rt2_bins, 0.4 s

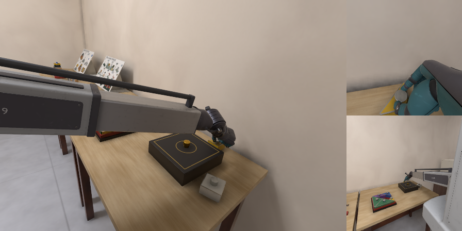R 927 75 54, 19 52 -83, 94 -34 0, 6, tips 15 28 122, 16 64 122, 6 33 79, -8 30 72, -17 31 63. Base. Camera 376 -388 448, 48 78 -40, 87 -48 11

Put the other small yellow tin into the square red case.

0 125 131 150 128 128 127 255 129 128 128 128 128 128 129 127 124 128 127 124 128 127 125 128 128 128
